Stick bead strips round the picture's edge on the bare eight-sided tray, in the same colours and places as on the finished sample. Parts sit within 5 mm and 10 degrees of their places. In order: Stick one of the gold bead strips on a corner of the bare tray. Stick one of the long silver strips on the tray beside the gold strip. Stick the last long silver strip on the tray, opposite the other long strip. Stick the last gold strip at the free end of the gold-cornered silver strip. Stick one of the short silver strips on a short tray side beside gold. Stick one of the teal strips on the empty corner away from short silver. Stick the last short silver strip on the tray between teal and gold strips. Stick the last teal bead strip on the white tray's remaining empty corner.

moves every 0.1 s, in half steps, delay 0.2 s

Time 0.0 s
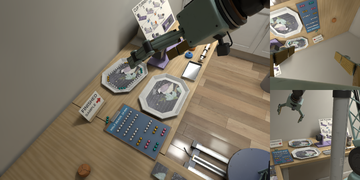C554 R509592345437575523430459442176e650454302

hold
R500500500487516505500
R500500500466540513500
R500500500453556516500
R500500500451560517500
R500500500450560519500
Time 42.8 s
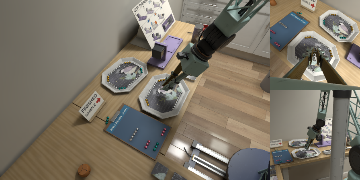C554 R535671381452587502507501600013e613488352

R528512556502538499500
R525512551502536499500
R521510542504532499500
R517510533502528499500
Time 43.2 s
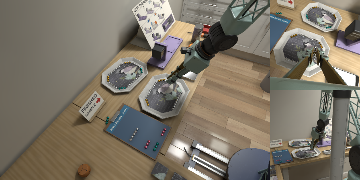C554 R542674394455588516535502594013e615489355

R509508523502520499500
R503504513502510499500
R499500506502504499500
hold
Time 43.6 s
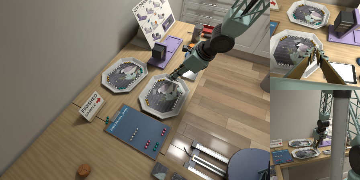C554 R546676400459588524551501586013e613490356

hold
hold
R500518500
R500534500
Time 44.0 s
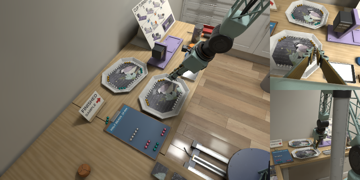C554 R546675401459588525552500585013e613490355

R500534502
R502520500
R500512500500502500500
R500508500500502500510
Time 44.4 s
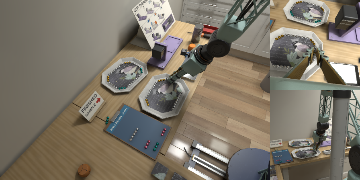C554 R546681401459588525552500585013e610494358

R500502500500500500504
hold
hold
hold
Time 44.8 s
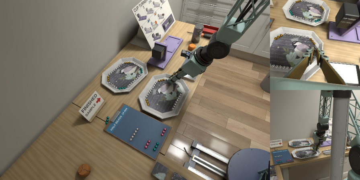C554 R546683401459588525553500585013e609496359

hold
hold
hold
hold
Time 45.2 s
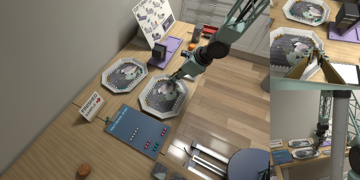C554 R546683401459588525553500585017e609496359

hold
R500490500
R500480500
R500482500
R496494501500500500483
hold
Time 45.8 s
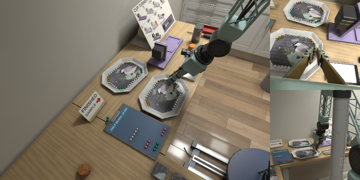C554 R546680401459588525552500585017e610494358

R498502501
R500506500
R500510500
R502510500
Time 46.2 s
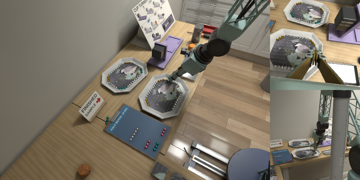C554 R545680401459588525553500585000e610494357

R502510500
hold
hold
R500484500
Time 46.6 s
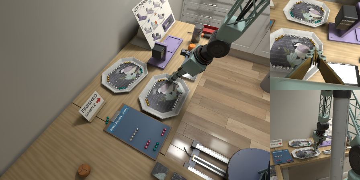C554 R545681401459588525552500585000e609495358

R499462498500498498520
R496460481500486498500
R489474467500474500500
R484486453498466500500
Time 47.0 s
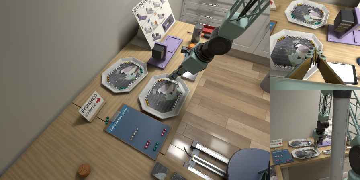C554 R545676401459588525551500586000e612492356

R479486440498462500500
R475486429498460500500
R473490422498460501500
R472492416498460501500
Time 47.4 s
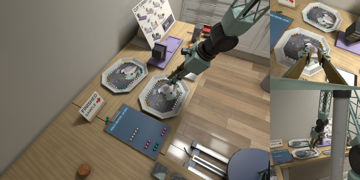C554 R541672390455588514528499596026e614488353

R472494409498460501500
R469496405498460501500
R469498403496460499500
R468500398496460499500
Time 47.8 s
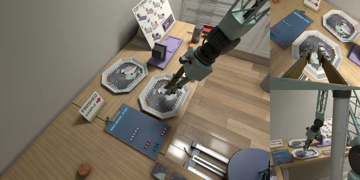C554 R535670371452588501499499600026e613486348

R466500398496460501500
R466502398498458501500
R468504398498458501500
R468504400496460501500
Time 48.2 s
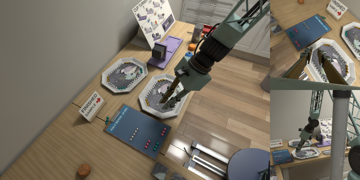C554 R528670350455588487471499596026e608486340

R469506405496460499500
R470508407496460499500
R471510411498460501500
R474510418498460501500
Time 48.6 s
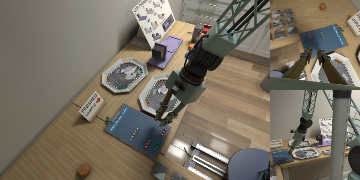C554 R521671329461589475444499583026e601489332

R476512425496460501500
R479512438496464501500
R484512453498470501500
R491508469498480501500
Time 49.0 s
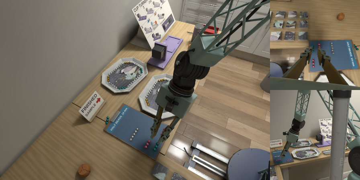C554 R516673312471589464422500563026e594493325

R493504484498490501500
R499500494
R499500498500498500500
hold
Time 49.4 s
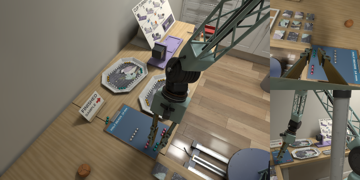C554 R514675306475588460415500552026e590497323

hold
R500516500
R500530500
R500532502
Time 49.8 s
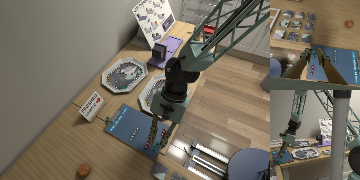C554 R514675306476588460415500552026e589497322

R501522502
R500512500
hold
R500502500
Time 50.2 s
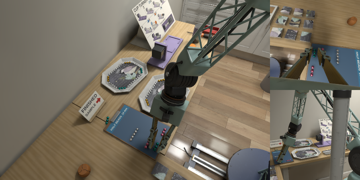C554 R514681306476588460415500552026e586501324

R500502500500500500481
hold
R500500500
hold
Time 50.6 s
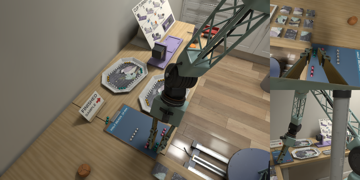C554 R514681306476588460415500552022e585502324

hold
hold
R500476500
R501454502500502500500
R510452521500514500500
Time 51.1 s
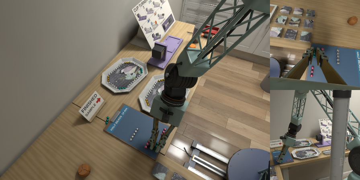C554 R514681306476588460415500552013e585502324

R515468540500528500500
R525476559498536500500
R529482568500536500500
R531490577500536500500
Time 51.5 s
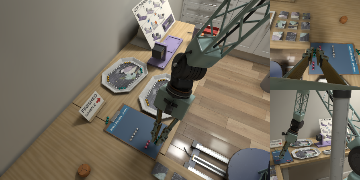C554 R516672312470588464423500564013e593494324

R534496582500534498500
R536502586502534499500
R536508586502536499500
R535514580502536499500
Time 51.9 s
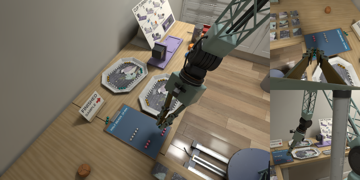C554 R523670329461588472443500582013e601489332

R532518573502536499500
R524520557503530497500
R517520541503524497500
R509514525502516499500
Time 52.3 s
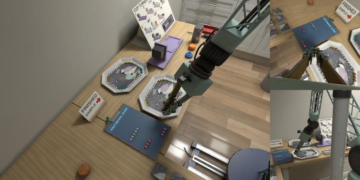C554 R531673346455588483466501594013e605488340

R502508511502510499500
R500504502
hold
hold
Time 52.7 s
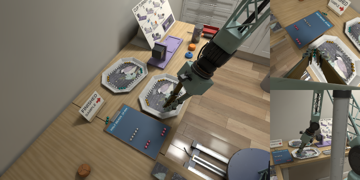C554 R532676351454588488477501597013e605490342

hold
R500516500500502502500
R500532500
R500534502
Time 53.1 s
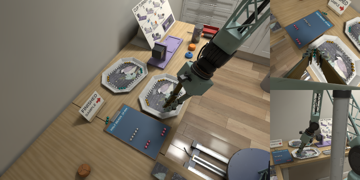C554 R532676351454588489477500597013e605490341

R500522500
R500510500
R500508500500500498510
R500504500500500498504
